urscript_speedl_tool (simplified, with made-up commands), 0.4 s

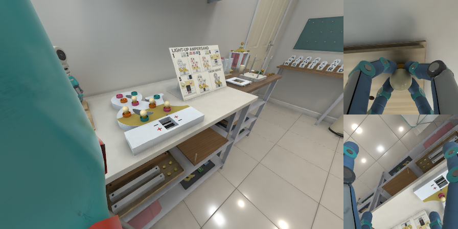R 186 -65 120, 0 100 0, -62 0 78, 126, tips 0 -73 123, 72 0 123, 0 72 123, -72 0 123. L -502 280 542, 0 100 1, 22 -1 98, 18, tips 0 16 123, 16 0 122, 0 -16 122, -17 0 122. Base. Head 52 34. Camera 318, 0 57 82, 100 0 0

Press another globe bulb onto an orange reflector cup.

right: speedl(in_tool([0.000, 0.000, 0.000, 0.00, 0.00, 0.00]), a=5)
right: rq_move(0)
right: set_thumb([0.000, 0.000, 0.000])
right: set_index([0.000, 0.000, 0.000])
right: set_middle([0.000, 0.000, 0.000])
right: set_ring([0.000, 0.000, 0.000])
left: speedl(in_tool([-0.006, 0.000, -0.044, 0.00, 0.00, 0.00]), a=5)
left: rq_move(255)
left: set_thumb([0.000, -0.039, -0.028])
left: set_index([-0.051, 0.000, -0.043])
left: set_middle([0.000, 0.053, -0.044])
left: set_ring([0.051, 0.000, -0.044])
set_base([0.000, 0.000, 0.000])
set_head([0.00, 0.00])
